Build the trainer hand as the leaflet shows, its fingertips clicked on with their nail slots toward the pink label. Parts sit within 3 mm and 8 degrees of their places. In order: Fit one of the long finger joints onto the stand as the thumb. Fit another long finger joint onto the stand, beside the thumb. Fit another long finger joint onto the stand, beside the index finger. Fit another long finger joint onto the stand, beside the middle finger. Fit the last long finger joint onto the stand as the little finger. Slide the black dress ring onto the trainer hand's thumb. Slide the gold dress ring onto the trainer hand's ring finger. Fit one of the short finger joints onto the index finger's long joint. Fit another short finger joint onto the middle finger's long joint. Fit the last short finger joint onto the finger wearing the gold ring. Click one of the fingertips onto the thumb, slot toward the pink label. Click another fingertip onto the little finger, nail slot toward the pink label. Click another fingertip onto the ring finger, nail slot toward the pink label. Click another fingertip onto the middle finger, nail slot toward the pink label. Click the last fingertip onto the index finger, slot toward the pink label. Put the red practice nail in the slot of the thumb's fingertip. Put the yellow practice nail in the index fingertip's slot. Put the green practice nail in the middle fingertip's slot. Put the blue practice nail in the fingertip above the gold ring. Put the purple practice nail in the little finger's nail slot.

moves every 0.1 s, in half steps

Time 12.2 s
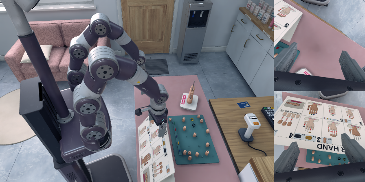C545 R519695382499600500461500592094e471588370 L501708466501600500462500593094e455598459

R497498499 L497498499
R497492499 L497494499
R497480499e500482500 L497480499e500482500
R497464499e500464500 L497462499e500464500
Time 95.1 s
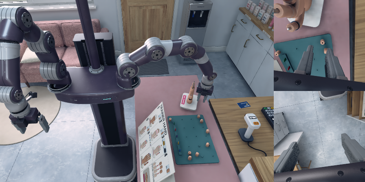C545 R383678368500600501600500505094e388571417 L604740463499600500594501466029e558627456

L504606462
L505592469
L503578474
L502558486
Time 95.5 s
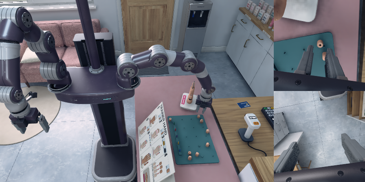C545 R383678368500600501600500505094e388571417 L605760456499600500594501466029e561646452

L499538494
L499518498
hold
hold
hold
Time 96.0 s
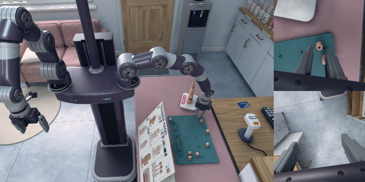C545 R383678368500600501600500505094e388571417 L605763455500600500594500466029e561652451

hold
hold
L499512503
L499526503
L498530501
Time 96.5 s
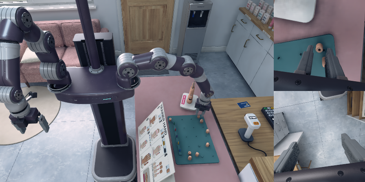C545 R383678368500600501600500505094e388571417 L605766456500600500594500466029e561655451

L498526501
L500514500
hold
L497498499
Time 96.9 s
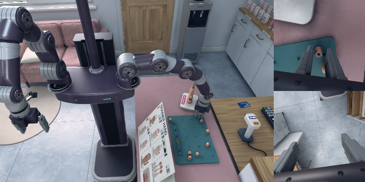C545 R383678368500600501600500505094e388571417 L605770456500600500594500466029e561659451

hold
hold
L498498501500500500471
hold
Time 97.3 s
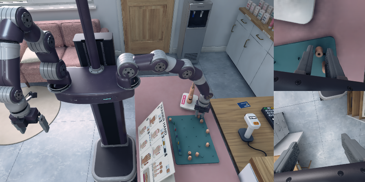C545 R383678368500600501600500505094e388571417 L605770456500600500594500466029e561659451

hold
hold
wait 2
L497476499
L497450499
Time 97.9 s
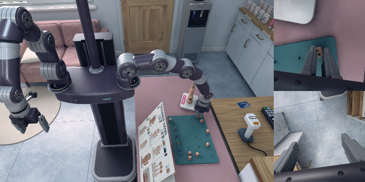C545 R383678368500600501600500505094e388571417 L605768456500600500594500466017e561657451

L498422501
L498400501
L497386499
L497382499
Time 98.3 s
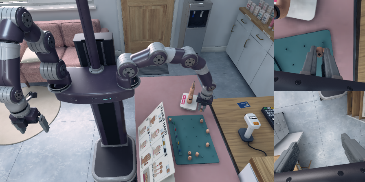C545 R383678368500600501600500505094e388571417 L605749456501600500594499466017e561637451

L497378504
L494382512
L485396529
L478408551
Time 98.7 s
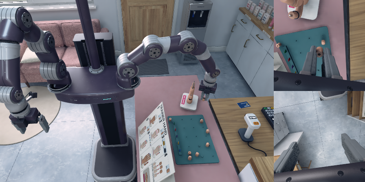C545 R383678368500600501600500505094e388571417 L604724459501600500594499466017e555616453

L469436573
L461458590
L462478592
L467494578
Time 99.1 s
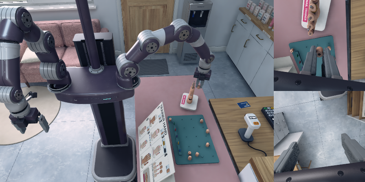C545 R383678368500600501600500505094e388571417 L597714476500600499594500466017e549608462

L475500559
L483498537
L489498519
hold
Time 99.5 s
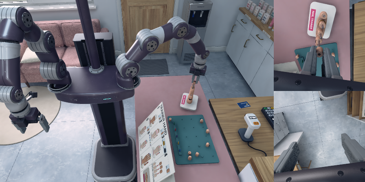C545 R383678368500600501600500505094e388571417 L593714486500600500594500466017e547608468

hold
hold
L499508503
Re500502500 L499516503e511508508
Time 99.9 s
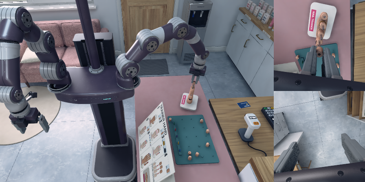C545 R383678368500600501600500505094e388571417 L593715486499600500594500466017e547609468

L500516500
L498512496
L496508497
L497506499
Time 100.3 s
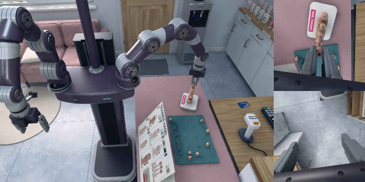C545 R383678368500600501600500505094e388571417 L593719486500600500594500466017e549610468

L497504499
hold
hold
hold
L497514499
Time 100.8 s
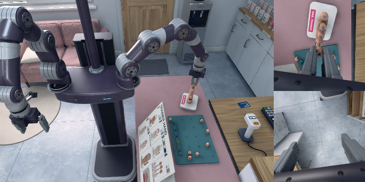C545 R383678368500600501600500505094e388571417 L593719486500600500594500466017e549611469

L497528499
L500530500
L500526500
L497512499
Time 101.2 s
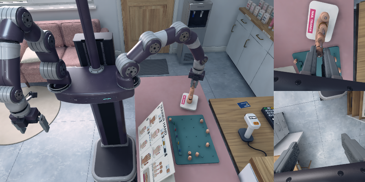C545 R383678368500600501600500505094e388571417 L593725486499600500594501466017e551616469

L497502499499500498515
L497500499500500500511
hold
hold
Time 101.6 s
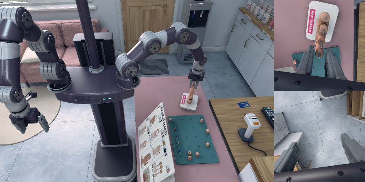C545 R383678368500600501600500505094e388571417 L593726486500600500594500466028e551616469

hold
hold
L497474499
L497454499
L497448493
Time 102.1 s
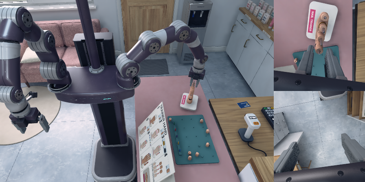C545 R383678368500600501600500505094e388571417 L593721486500600500594500466028e550612469

L496456482
L491482464500498500500
L488510444500496500500
L484528421500492500500
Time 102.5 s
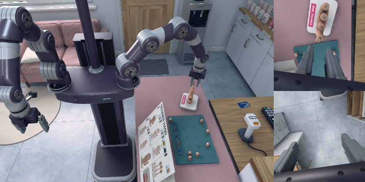C545 R383678368500600501600500505094e388571417 L592717480500600500594500467028e548607464

L481540405498490501500
L479546397498486501500
L478546395500484500500
L477546393500482500500
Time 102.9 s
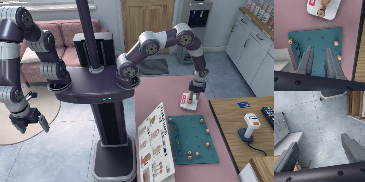C545 R383678368500600501600500505094e388571417 L588728456500600500597501477028e552611452

L477546393499480498500
L478548395499480498500
L480548394499480498503
L479548392498478501500
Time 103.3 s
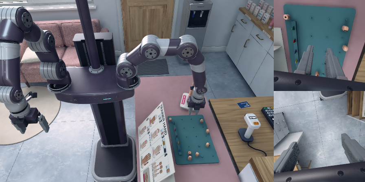C545 R383678368500600501600500505094e388571417 L583738433500600501600500492031e554618436

L479546392497478499500
L480548394499480498500
L480548394499482498500
L480546394497484499500
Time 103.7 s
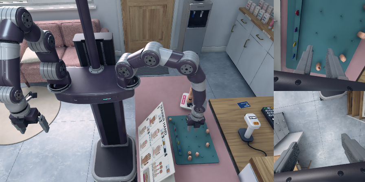C545 R383678368500600501600500505094e388571417 L579749409500600501600500508031e553628418

L482546398497486499500
L483542410497488499500
L484540426497490499500
L491534453
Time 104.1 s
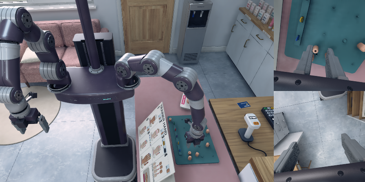C545 R383678368500600501600500505094e388571417 L575759389500600501599500517031e549639404

L497528479
L499514494
hold
hold
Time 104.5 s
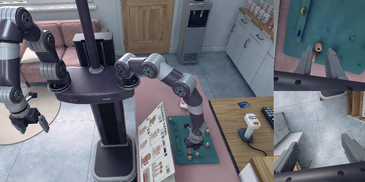C545 R383678368500600501600500505094e388571417 L575763386500600500598500517031e549643403

hold
hold
hold
L497498504
L498498505
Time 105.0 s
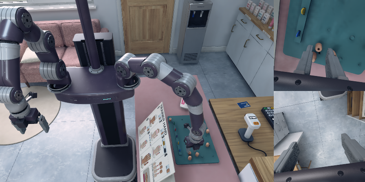C545 R383678368500600501600500505094e388571417 L575764387500600500598500517031e549643403

hold
hold
hold
L496514497
L497528495
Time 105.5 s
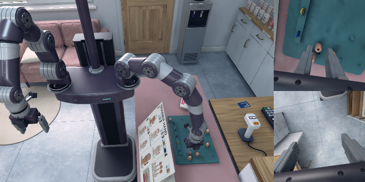C545 R383678368500600501600500505094e388571417 L575765386500600500598500517031e549645403

L498532496
L498528501
L496516502
L498504501
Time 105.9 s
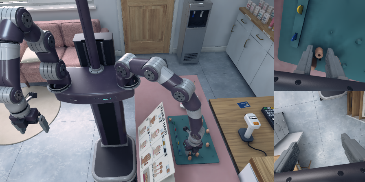C545 R383678368500600501600500505094e388571417 L575771386500600500598500517031e549651402

hold
hold
L499496503500500500470
hold
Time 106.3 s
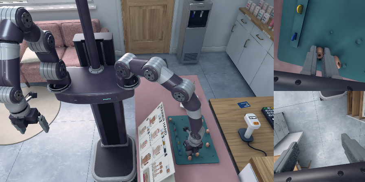C545 R383678368500600501600500505094e388571417 L575771386500600500598500517016e549651402

hold
hold
L496498502
hold
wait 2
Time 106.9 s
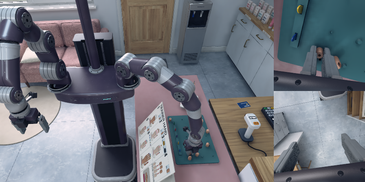C545 R383678368500600501600500505094e388571417 L575771386500600500598500517016e549651402

L499476503
L499454507
L502442523
L507438546501502502500
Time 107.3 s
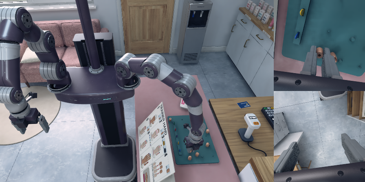C545 R383678368500600501600500505094e388571417 L575765387501600500598499517016e549643404

L511436568501506502500
L515436586500510500500
L516434597500512500500
L516434597503514501500
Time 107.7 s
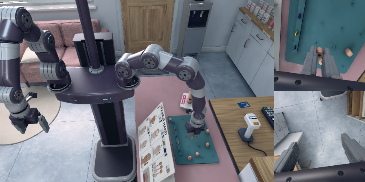C545 R383678368500600501600500505094e388571417 L579749405501600499599500511016e552628416

L515434595503516501500
L515436595501516502500
L515436595501518502500
L518434596502518499500
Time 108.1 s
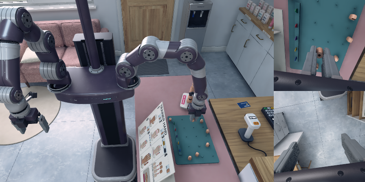C545 R383678368500600501600500505094e388571417 L582735426500600499600500498016e552615432

L518434596502518499500
L516436597503518501500
L518442600501518502500
L519450604501518502500
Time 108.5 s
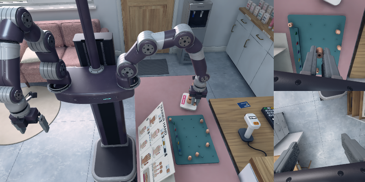C545 R383678368500600501600500505094e388571417 L586722447500600499599500485016e549606446

L519460608502518499500
L520470610502518499500
L521480612502516499500
L519488608502512499500
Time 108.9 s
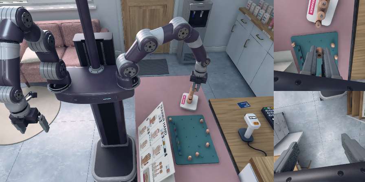C545 R383678368500600501600500505094e388571417 L591715471500600499596500472016e547605460

L518494600502510499500
L513498582502508499500
L511500559502506499500
L508498540
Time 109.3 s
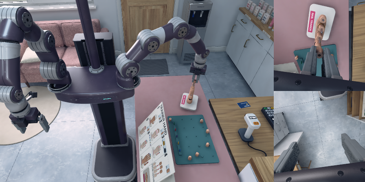C545 R383678368500600501600500505094e388571417 L594715489500600499594500466016e548610470

L502498519
L498498505
hold
hold
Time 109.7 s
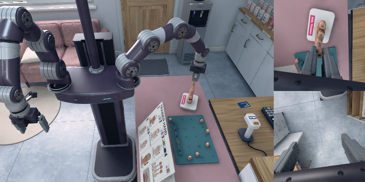C545 R383678368500600501600500505094e388571417 L595715492500600500594500466016e548611471

hold
hold
L499498498
L498500496
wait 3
L498502501
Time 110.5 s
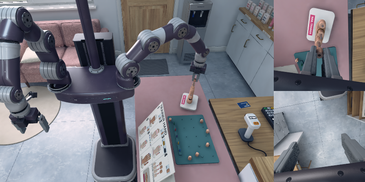C545 R383678368500600501600500505094e388571417 L595715491500600500594500466016e548611471

L498508501
L497508499
L498508496
L498508496
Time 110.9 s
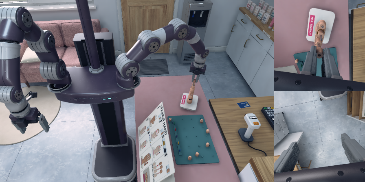C545 R383678368500600501600500505094e388571417 L595717491500600500594500466016e549612471

L497508499
hold
hold
hold
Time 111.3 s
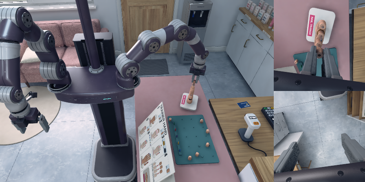C545 R383678368500600501600500505094e388571417 L595719491500600500594500466016e549613471

hold
hold
hold
L499514498
L499530498
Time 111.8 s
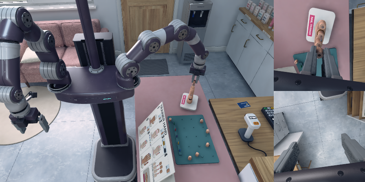C545 R383678368500600501600500505094e388571417 L595720491500600500594500466016e549614472

L500530500
L498524501
L497512499
L497504499502500499515
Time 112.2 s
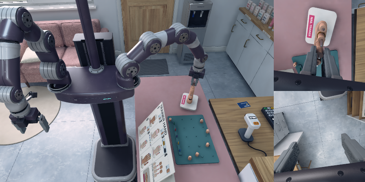C545 R383678368500600501600500505094e388571417 L595725492500600500594500466016e551618472

L497498499500500500511
hold
hold
hold
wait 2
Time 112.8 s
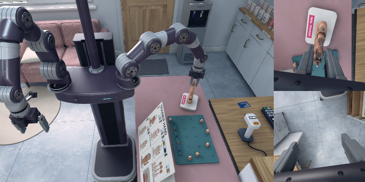C545 R383678368500600501600500505094e388571417 L595726491500600500594500466027e551618472

L499478498
L499456498
L494446496
L488448490
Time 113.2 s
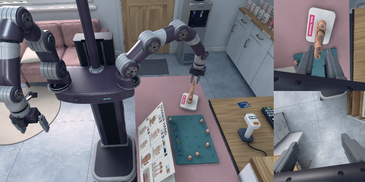C545 R383678368500600501600500505094e388571417 L595718491500600500594500466027e549613471

L475466476
L461488461
L445514447
L435536436
